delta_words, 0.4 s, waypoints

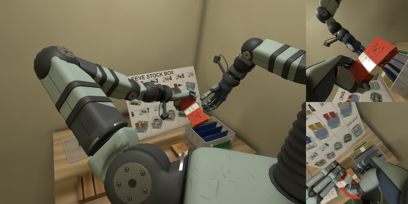R 211 352 643, -82 52 -24, 37 80 46, 47, tips 12 9 104, 18 69 105, 3 69 105, -11 70 102. L 145 372 657, 39 80 45, -82 53 -22, 56, tips 13 -6 105, 17 -75 106, 4 -74 105, -10 -73 102. Base. Camera 584, 1 49 87, 100 -3 0

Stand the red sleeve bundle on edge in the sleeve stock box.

R left 24 down 14 near 7 ccw 1 close 14t500507500i500492500m500492500r500492500 L right 0 tipaway 0 close 14t500481498i500511500m500507499r500503500 B500500499
